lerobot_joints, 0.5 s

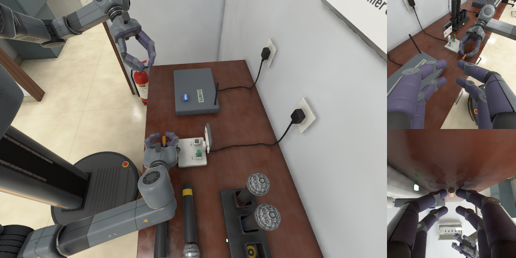R joints 11 22 -13 90 -100 83 12, 566 -19 893, -1 85 -53, -100 -1 0, 18, tips 22 -18 176, 22 19 176, -22 19 176, -22 -18 176. L joints -13 51 21 123 -87 73 -132, 524 216 1081, 42 -67 -62, -85 -53 0, 21, tips 22 20 176, 22 -20 176, -22 -20 176, -22 20 176. Torso joints 667. Camera 661 -380 1517, 4 54 -84, 100 -9 -1
{"right_j1.pos": 11.3, "right_j2.pos": 21.7, "right_j3.pos": -13.2, "right_j4.pos": 90.1, "right_j5.pos": -99.7, "right_j6.pos": 83.4, "right_j7.pos": 11.7, "right_grip.pos": 12, "right_thumb_x.pos": 22.1, "right_thumb_y.pos": -18.0, "right_thumb_z.pos": 175.7, "right_index_x.pos": 22.1, "right_index_y.pos": 18.9, "right_index_z.pos": 175.8, "right_middle_x.pos": -22.1, "right_middle_y.pos": 18.7, "right_middle_z.pos": 175.7, "right_ring_x.pos": -22.1, "right_ring_y.pos": -18.3, "right_ring_z.pos": 175.8, "left_j1.pos": -13.2, "left_j2.pos": 50.8, "left_j3.pos": 21.2, "left_j4.pos": 122.9, "left_j5.pos": -87.2, "left_j6.pos": 73.3, "left_j7.pos": -131.7, "left_grip.pos": 14, "left_thumb_x.pos": 22.1, "left_thumb_y.pos": 20.2, "left_thumb_z.pos": 176.1, "left_index_x.pos": 22.1, "left_index_y.pos": -20.1, "left_index_z.pos": 175.9, "left_middle_x.pos": -22.1, "left_middle_y.pos": -20.2, "left_middle_z.pos": 175.9, "left_ring_x.pos": -22.1, "left_ring_y.pos": 20.3, "left_ring_z.pos": 175.6, "t1.pos": 667.3}

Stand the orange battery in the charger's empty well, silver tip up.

{"right_j1.pos": 11.3, "right_j2.pos": 21.6, "right_j3.pos": -13.3, "right_j4.pos": 89.9, "right_j5.pos": -99.9, "right_j6.pos": 83.3, "right_j7.pos": 11.5, "right_grip.pos": 0, "right_thumb_x.pos": 22.1, "right_thumb_y.pos": -15.0, "right_thumb_z.pos": 175.7, "right_index_x.pos": 22.1, "right_index_y.pos": 11.5, "right_index_z.pos": 176.1, "right_middle_x.pos": -22.1, "right_middle_y.pos": 9.3, "right_middle_z.pos": 175.8, "right_ring_x.pos": -22.1, "right_ring_y.pos": -8.9, "right_ring_z.pos": 175.8, "left_j1.pos": -13.0, "left_j2.pos": 50.8, "left_j3.pos": 21.1, "left_j4.pos": 122.8, "left_j5.pos": -87.2, "left_j6.pos": 73.3, "left_j7.pos": -131.7, "left_grip.pos": 14, "left_thumb_x.pos": 22.1, "left_thumb_y.pos": 19.8, "left_thumb_z.pos": 176.1, "left_index_x.pos": 22.1, "left_index_y.pos": -20.0, "left_index_z.pos": 176.1, "left_middle_x.pos": -22.1, "left_middle_y.pos": -20.0, "left_middle_z.pos": 176.3, "left_ring_x.pos": -22.1, "left_ring_y.pos": 20.1, "left_ring_z.pos": 175.8, "t1.pos": 667.1}
